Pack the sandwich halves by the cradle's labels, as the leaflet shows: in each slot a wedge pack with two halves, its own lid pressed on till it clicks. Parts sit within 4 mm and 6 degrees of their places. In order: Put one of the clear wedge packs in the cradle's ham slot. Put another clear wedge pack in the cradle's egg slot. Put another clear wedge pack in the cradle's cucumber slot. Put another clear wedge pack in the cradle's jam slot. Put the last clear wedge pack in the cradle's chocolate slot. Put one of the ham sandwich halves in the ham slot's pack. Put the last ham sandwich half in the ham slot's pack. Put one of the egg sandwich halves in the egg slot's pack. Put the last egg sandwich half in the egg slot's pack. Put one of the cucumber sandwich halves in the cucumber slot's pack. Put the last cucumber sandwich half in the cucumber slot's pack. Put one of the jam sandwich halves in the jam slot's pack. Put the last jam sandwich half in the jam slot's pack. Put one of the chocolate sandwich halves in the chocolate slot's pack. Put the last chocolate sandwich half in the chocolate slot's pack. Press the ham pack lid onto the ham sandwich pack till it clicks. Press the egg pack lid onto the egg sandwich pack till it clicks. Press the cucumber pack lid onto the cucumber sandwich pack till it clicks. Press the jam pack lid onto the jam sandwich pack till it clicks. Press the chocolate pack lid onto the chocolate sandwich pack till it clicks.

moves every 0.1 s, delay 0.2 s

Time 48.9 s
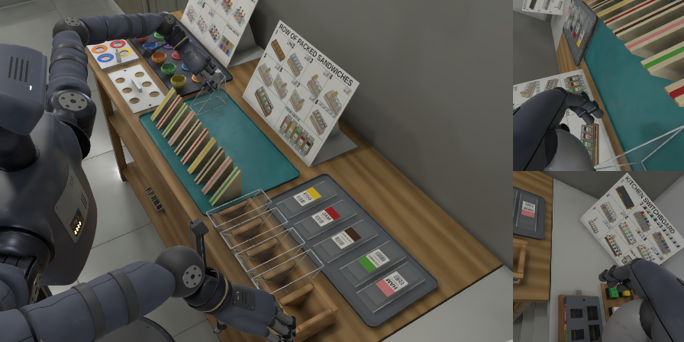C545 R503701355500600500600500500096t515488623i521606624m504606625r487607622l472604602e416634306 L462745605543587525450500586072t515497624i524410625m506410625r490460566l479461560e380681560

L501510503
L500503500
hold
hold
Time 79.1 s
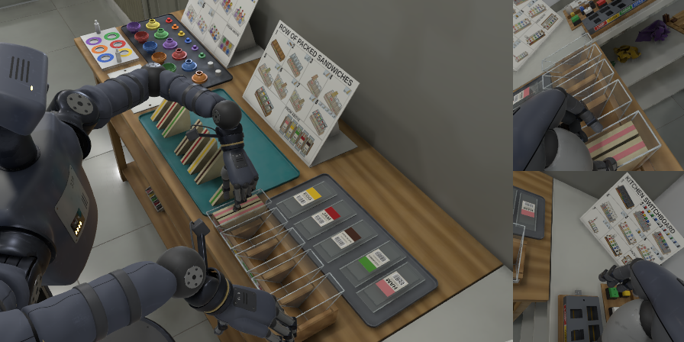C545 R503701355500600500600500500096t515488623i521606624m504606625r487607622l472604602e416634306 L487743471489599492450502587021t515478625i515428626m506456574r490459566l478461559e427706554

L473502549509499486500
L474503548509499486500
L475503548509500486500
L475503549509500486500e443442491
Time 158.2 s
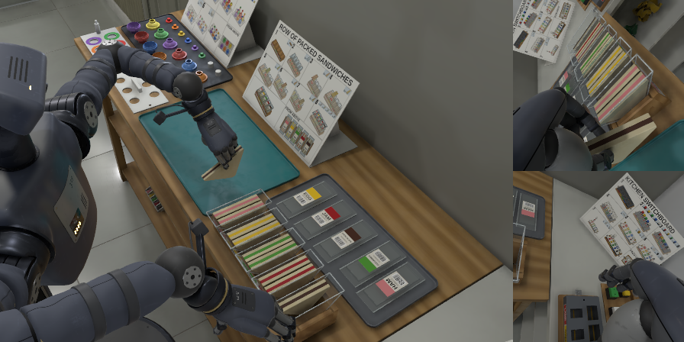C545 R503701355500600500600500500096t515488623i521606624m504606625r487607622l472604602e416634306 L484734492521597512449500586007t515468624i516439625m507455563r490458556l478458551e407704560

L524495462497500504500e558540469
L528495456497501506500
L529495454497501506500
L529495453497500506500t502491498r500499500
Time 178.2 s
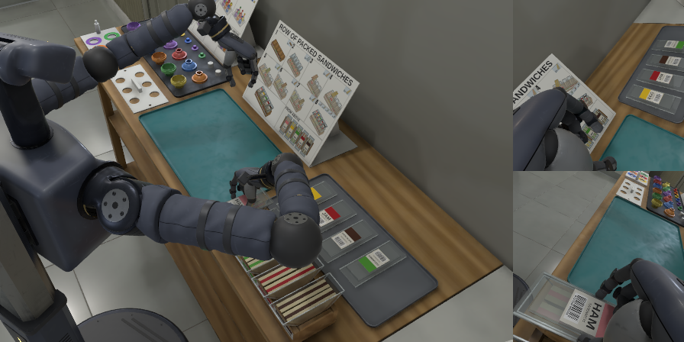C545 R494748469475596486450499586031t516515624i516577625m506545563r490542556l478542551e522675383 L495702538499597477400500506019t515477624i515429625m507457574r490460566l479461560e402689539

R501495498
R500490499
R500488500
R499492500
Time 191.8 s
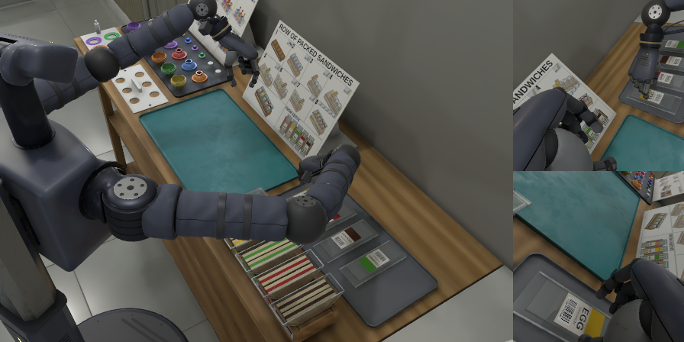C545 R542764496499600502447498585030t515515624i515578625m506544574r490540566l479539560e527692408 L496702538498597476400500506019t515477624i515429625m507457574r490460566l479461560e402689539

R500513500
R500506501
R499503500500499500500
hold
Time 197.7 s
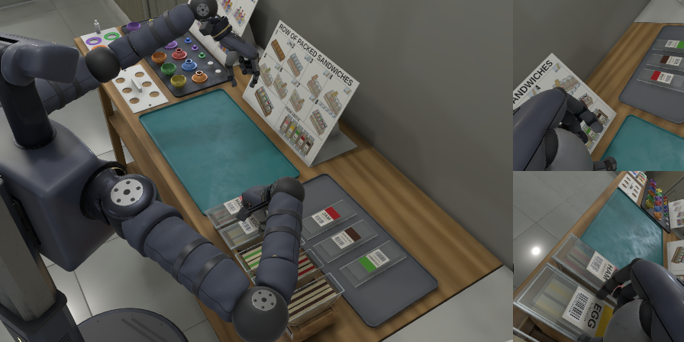C545 R503745452499600501447499585030t516516624i514577625m506545563r490543556l478542551e506690355 L496702538498597476400500506019t515477624i515429625m507457574r490460566l479461560e402689539

hold
hold
R500505500
R500510500i502486498
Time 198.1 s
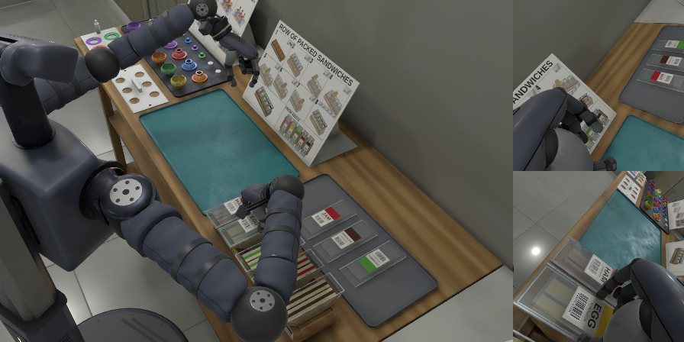C545 R503744452499600501447499585030t516516624i514577625m506545563r490543556l478542551e505690355 L496702538498597476400500506019t515477624i515429625m507457574r490460566l479461560e402689539

R499509500t500510499i502491499m500500502r500499502l500499501
R500505500t499502500i501498500m500499507r500498506l501499503
Rt499497500i500504500m500499507l501497506
Rt499496500i500505500m500500506l501498507
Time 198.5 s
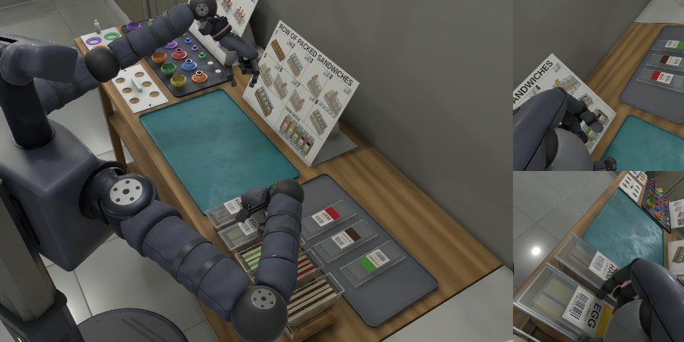C545 R503748452499600501447499585030t516516624i515578625m506544566r490541558l478541552e506690356 L496702538498597476400500506019t515477624i515429625m507457574r490460566l479461560e402689539

Rt499496500i500505500m500500505r500500502
Rt499496500i500502500m500500504r500500502l500500502
R500499500t500498500r500500502l500500501
R500492500t501500500i500499500r500500502
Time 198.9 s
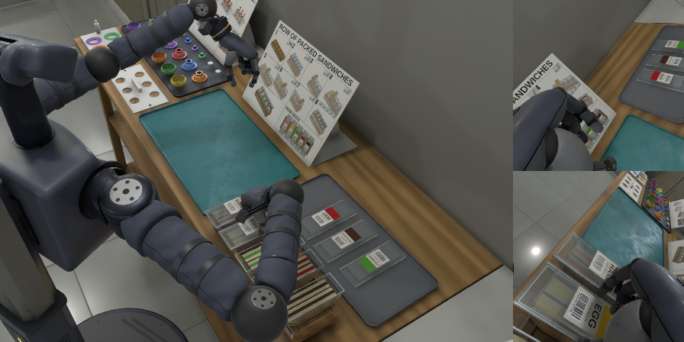C545 R503748452499600501447499585036t515512624i515582625m506544573r490541563l479539559e506690356 L496702538498597476400500506019t515477624i515429625m507457574r490460566l479461560e402689539

R502484500500503500500t500504500i500496500r500500503
R509479499500511501500t500505500r500500501e493505493
R516479497500520502500t500503500r500500501e489507490
R522488495499527503500t500503500i500496500
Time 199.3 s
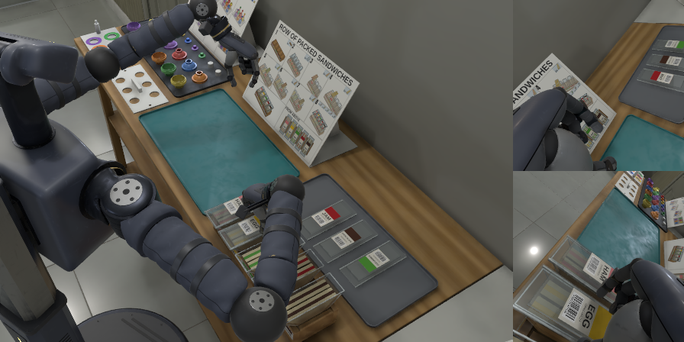C545 R505742452499600501453498588032t515514624i515579625m506544574r490540566l478539559e504691354 L496702538498597476400500506019t515477624i515429625m507457574r490460566l479461560e402689539

R525498495499530503500t501508499i501491499m500500498r500500498l501500498
R525503495500531503500t499500500i500501500m500500501r500500501l501500500
R525504496500531502500t500498500i500503500m500500501r500500501
R525504495500531502500m500500501l500500501e491500492
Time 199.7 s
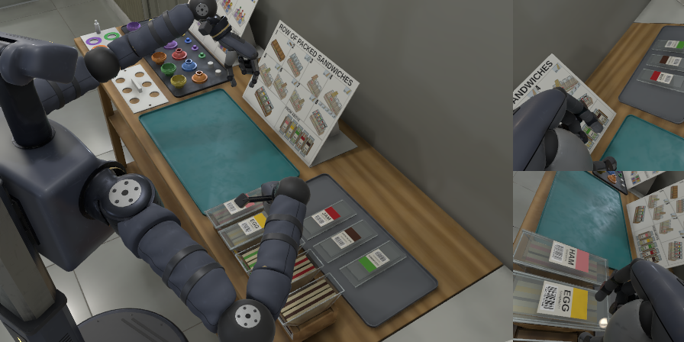C545 R515740450494600502494498600024t515519624i516574625m506544573r490540565l479539558e499692349 L496702538498597476400500506019t515477624i515429625m507457574r490460566l479461560e402689539

R525503495501530502500e492502493
R525503495501531502500e495500496
R526504495501531502500e498501499
R525504495501531502500
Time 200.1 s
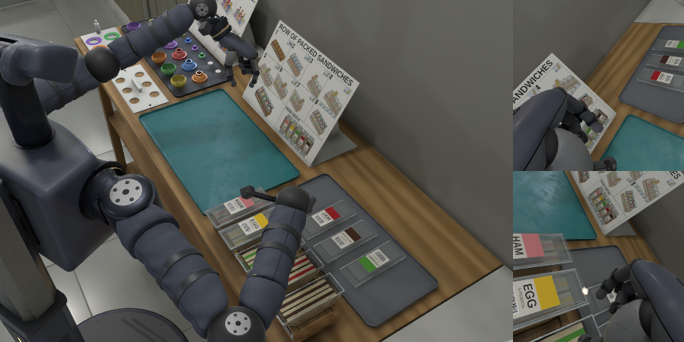C545 R526741448492600506539498592030t515516624i515578625m506544574r490540566l479539559e496692347 L496702538498597476400500506019t515477624i515429625m507457574r490460566l479461560e402689539

R525503495502531502500
R524504495502531502500
R524504495502531501500
R525504496502531501500
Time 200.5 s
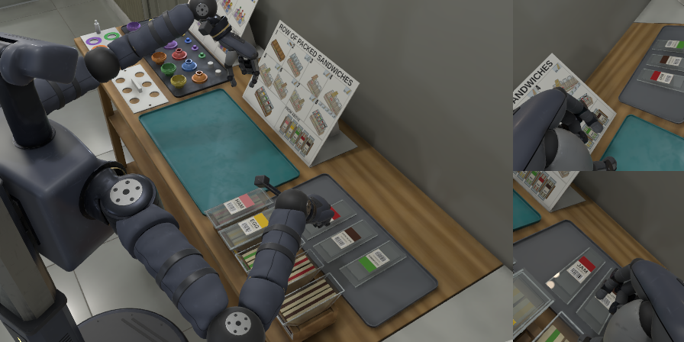C545 R537743446493599512576498565030t515516624i515578625m506544574r490540566l479539559e497691347 L496702538498597476400500506019t515477624i515429625m507457574r490460566l479461560e402689539

R525504496502531501500e512501510
R525504495502531501500e514503514
R524503495502532500500
R524503495503532500500
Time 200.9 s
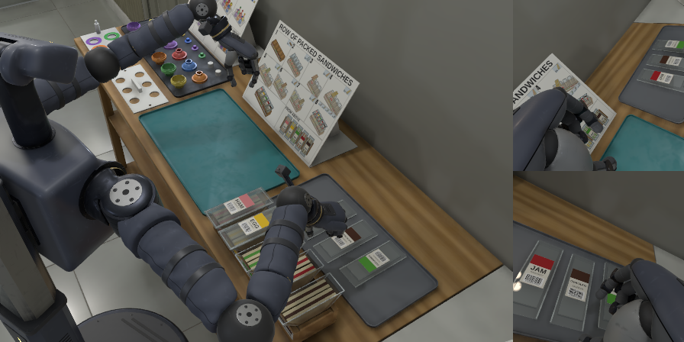C545 R550745443499598518598498519030t515516624i515578625m506544574r490540566l479539559e502692351 L496702538498597476400500506019t515477624i515429625m507457574r490460566l479461560e402689539

R524503496503531500500
R524504496502531500500
R524504496502531499500
R524504496502531499500
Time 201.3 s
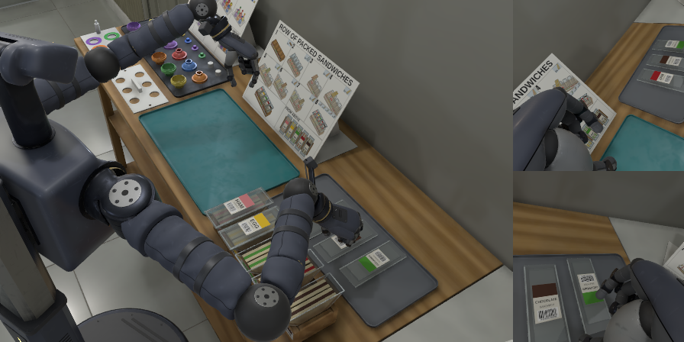C545 R559746442506598520597498478030t515516624i515578625m506544574r490540566l479539559e509690360 L496702538499597476400500506019t515477624i515429625m507457574r490460566l479461560e402689539

R524504496502531499500
R524504496502531498500
R523506497502530498500
R522516498501527498500
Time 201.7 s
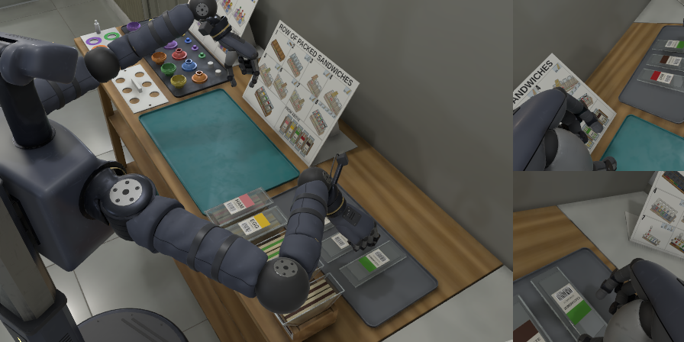C545 R571748439519597518574498432030t515516624i515578625m506544574r490540566l479539559e517687371 L496702538498597476400500506019t515477624i515429625m507457574r490460566l479461560e402689539

R521526499501523499500
R514527500501514499500e511500525
R506521501e506500514
R501510500
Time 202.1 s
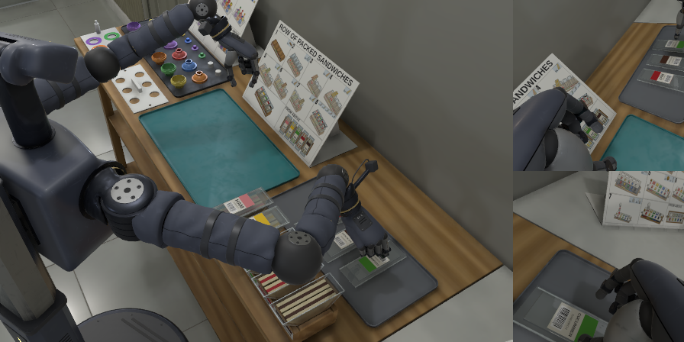C545 R579757439524596513553498415030t515516624i515578625m506544574r490540566l479539559e523687384 L496702538498597476400500506019t515477624i515429625m507457574r490460566l479461560e402689539

hold
R500499500
R500500501
R500502501
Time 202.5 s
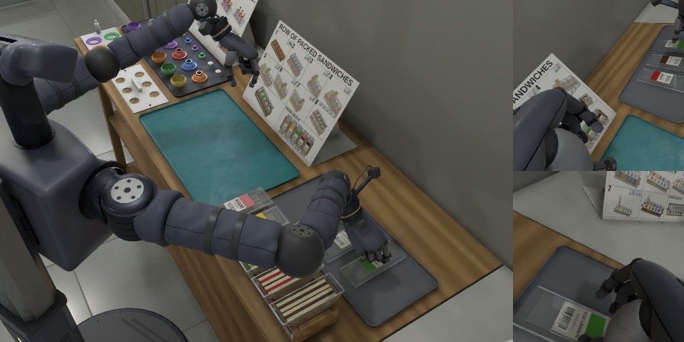C545 R579760439525596513552498415030t515516624i515578625m506544574r490540566l479539559e523687385 L496702538498597476400500506019t515477624i515429625m507457574r490460566l479461560e402689539

R500507501
R501513502
R502519502
R502521502
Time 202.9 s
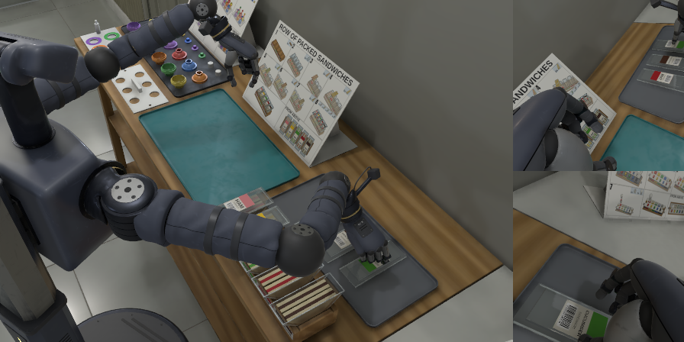C545 R579763440525596513552498415030t515516624i515578625m506544574r490540566l479539559e524687387 L496702538498597476400500506019t515477624i515429625m507457574r490460566l479461560e402689539

R502518501
R501513501500499500500
R500506500
R500502500
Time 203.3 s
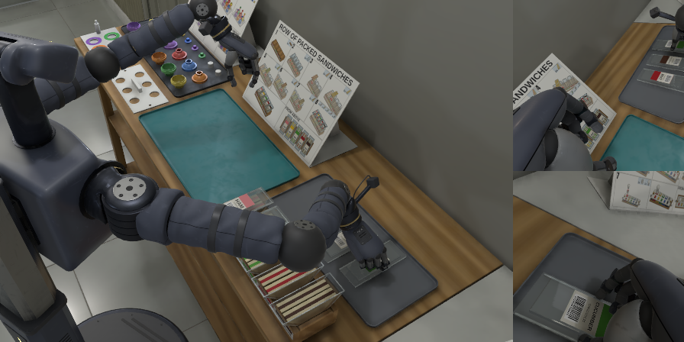C545 R580770440525596513553498415031t515515624i515578625m506544574r490540566l479539559e525689390 L496702538498597476400500506019t515477624i515429625m507457574r490460566l479461560e402689539

Rt500503500i500498500
Rt499508500i500493500m500500498r500500499l500500499
Rt500513499i501488499m500500497r500500497l501500497
Rt500514498i501486498m500500497
Rt500514498m500500497r500500497l501501497
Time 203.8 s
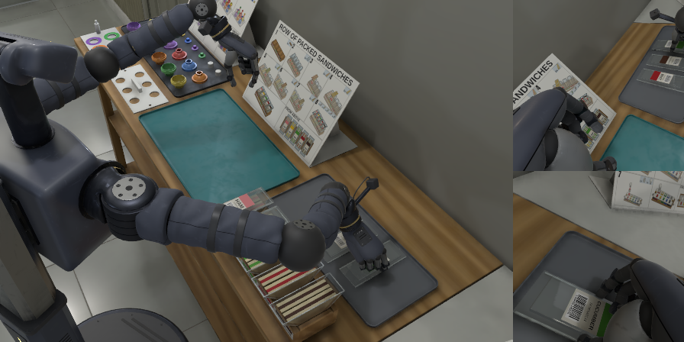C545 R580770440525596514553498415030t515516624i515578625m506544573r490540566l478539559e525689390 L496702538499597476400500506019t515477624i515429625m507457574r490460566l479461560e402689539

Ri501485498m500500497r500500497l501501497
Ri501486498m500500497
Rm500500497r500500497l500500498
hold
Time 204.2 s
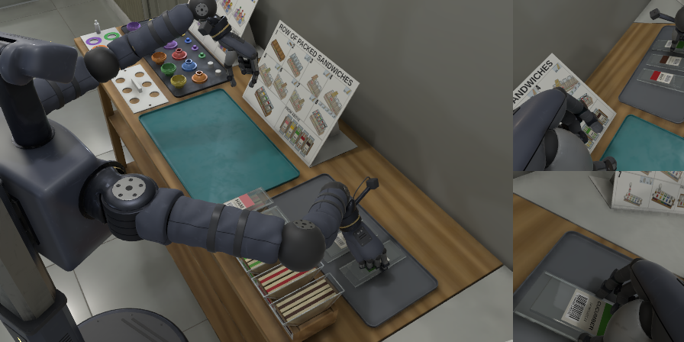C545 R580770440525596513553498415029t515517624i515578625m506544568r490540561l479540554e525689390 L496702538499597476400500506019t515477624i515429625m507457574r490460566l479461560e402689539

R500501500m500500497r500501497l500500498
R500494500
R499484500m500500497r500501498l500501498
R498467500500497500500
R494454499500493500500
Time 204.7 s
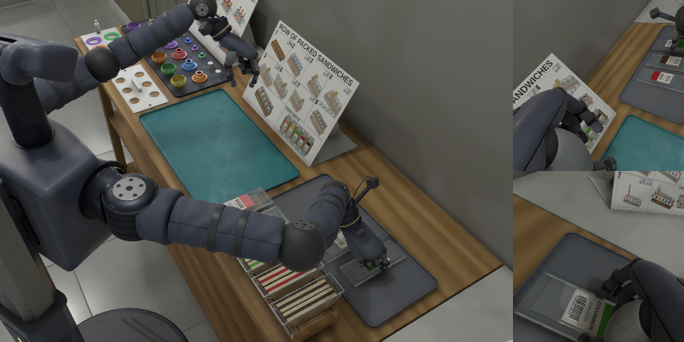C545 R580768440524596513553498415029t515517624i515578625m506544565r490541558l479540552e524689389 L496703538498597476400500506019t515477624i515429625m507457574r490460566l479461560e402689539

R488452498500484500500m500501499r500501499l500501499
R482458497500476500500
R479471496500471500500
R478483497500469500500r499501499
